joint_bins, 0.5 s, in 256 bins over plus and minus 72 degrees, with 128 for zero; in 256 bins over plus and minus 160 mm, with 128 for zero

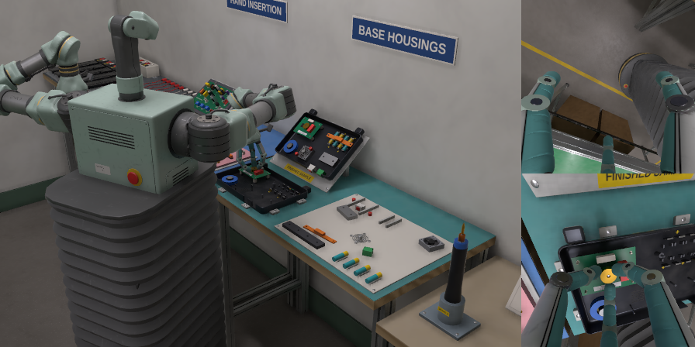R joints 88 5 -106 67 -122 102 5, 559 -39 827, -1 -19 -98, -89 -44 10, 23, tips 0 -20 147, 18 4 145, -16 13 147. L joints 113 97 -79 138 -127 151 -71, 220 421 1041, 0 0 -100, 56 -83 0, 142, tips 0 82 147, 71 -41 147, -71 -41 147. Torso joints 329. Base. Camera -1076 -988 1711, 78 44 -44, 48 -88 -2

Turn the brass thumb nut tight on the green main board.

129 128 128 128 128 129 128 53 128 127 128 128 132 129 127 127 128 128 128 128 128 128 128 128 255 128 128 128 128 128 128 128 128 128 128 128 128 128
